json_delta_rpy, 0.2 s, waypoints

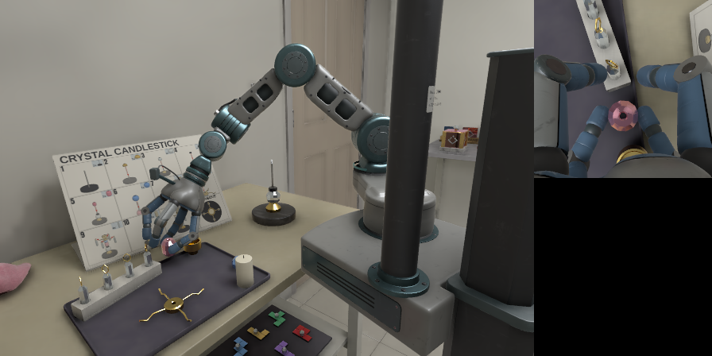R 409 411 76, -7 62 -78, 76 -47 -45, 53, tips 0 -36 157, 33 0 156, 0 36 157, -35 0 157. Base. Camera -323 558 421, 82 -51 -28, -54 -84 -4

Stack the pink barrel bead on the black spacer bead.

{"arm": {"position": {"x": 4.4, "y": -20.6, "z": 39.5}, "rotation": {"roll": -2.8, "pitch": 0.1, "yaw": -8.0}, "grip": 0.32, "thumb": {"thumb_x": 0.0, "thumb_y": 0.1, "thumb_z": 0.0}, "index": {"index_x": -0.2, "index_y": 0.0, "index_z": -0.1}, "middle": {"middle_x": 0.0, "middle_y": -2.0, "middle_z": -0.5}, "ring": {"ring_x": 1.9, "ring_y": 0.0, "ring_z": -0.4}}, "base": {"forward": 0.1, "left": 0.0, "turn_left": 0.0}}
